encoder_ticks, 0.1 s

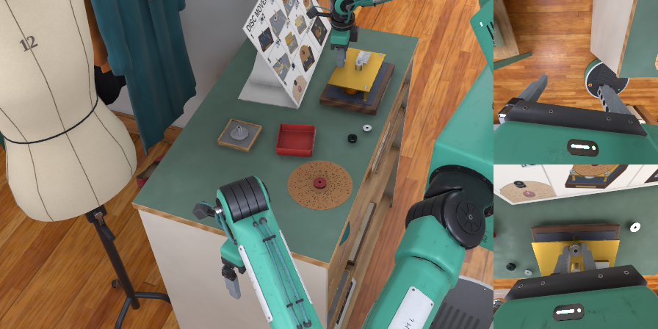R joints 104 53 -107 100 -82 83 -154, 593 -309 93, -1 0 -100, 34 -94 0, 23. L joints -51 84 79 125 104 -115 33, 348 488 224, 0 0 -100, 0 -100 0, 110. Torso joints 608. Base. Camera -75 965 1209, 44 -52 -73, -82 -57 -9
3236,2649,826,3187,1114,2995,292,23,1472,3002,2951,3472,3232,735,2418,110,608,0,0,2048

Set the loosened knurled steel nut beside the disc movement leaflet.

3243,2650,830,3188,1118,3003,293,0,1472,3002,2951,3472,3232,735,2418,110,608,0,0,2048
